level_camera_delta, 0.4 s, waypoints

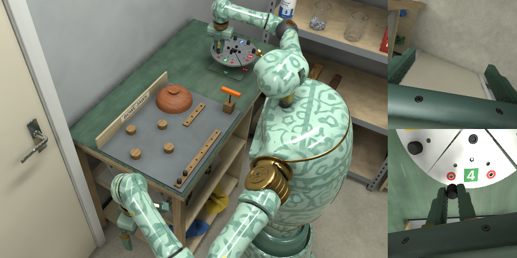R 137 1029 1456, 0 100 1, 93 0 -37, 17. L -145 1010 528, 1 100 0, -32 0 -95, 110. Base. Camera 1178, 2 74 68, 100 -2 0

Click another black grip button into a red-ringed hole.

R502506504500500501483 L500501500500501501500 B500501500
